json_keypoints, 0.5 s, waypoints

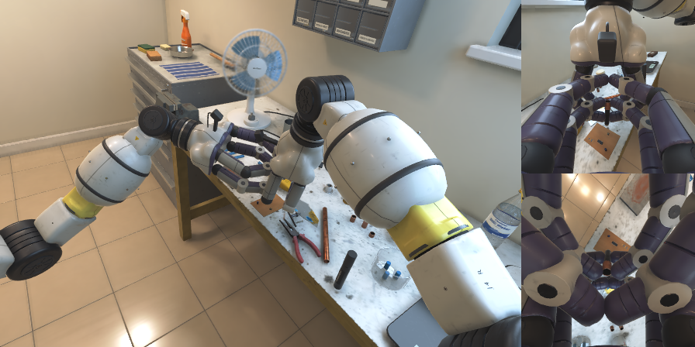R 858 -162 81, 18 21 -96, 96 15 22, 6, tips 29 -16 210, 29 15 210, -29 10 209, -29 -10 209. L 834 -147 170, 18 -97 -17, -97 -14 -21, 0, tips 29 13 233, 29 -11 232, -29 -18 234, -29 18 234. Camera 258 -344 602, 74 31 -59, 45 -89 10
{"right": {"points": [836.1, -187.3, 195.9, 845.6, -164.4, 77.8, 870.5, -160.5, 83.4], "thumb": [29.5, -16.1, 210.1], "index": [29.5, 15.4, 210.0], "middle": [-29.5, 9.8, 208.6], "ring": [-29.5, -9.5, 208.6]}, "left": {"points": [812.1, -30.4, 191.0, 824.4, -147.9, 167.9, 843.7, -145.1, 172.1], "thumb": [29.5, 12.7, 232.8], "index": [29.5, -10.6, 232.5], "middle": [-29.5, -17.9, 234.2], "ring": [-29.5, 17.8, 234.1]}}

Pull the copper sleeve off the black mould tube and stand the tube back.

{"right": {"points": [836.1, -186.8, 195.9, 848.4, -163.6, 78.3, 867.7, -160.6, 82.7], "thumb": [29.5, 0.5, 199.9], "index": [29.5, -10.1, 194.5], "middle": [-29.5, -12.4, 194.4], "ring": [-29.5, 13.2, 194.4]}, "left": {"points": [810.3, -32.5, 198.7, 822.7, -150.0, 175.8, 842.0, -147.1, 180.1], "thumb": [29.5, -9.6, 220.8], "index": [29.5, 20.5, 214.7], "middle": [-29.5, 19.2, 215.0], "ring": [-29.5, -18.9, 215.1]}}
